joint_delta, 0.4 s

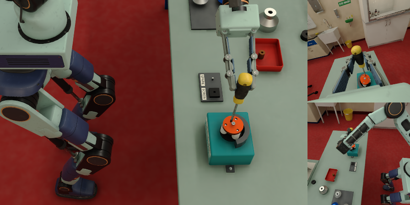R joints 33 46 47 99 -97 98 -46, 552 -262 1060, 4 -93 -36, -100 -5 1, 32. Torso joints 343. Base. Camera 337 -857 1891, 1 54 -84, 100 0 1

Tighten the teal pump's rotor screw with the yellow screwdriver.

R490510495487498502498490
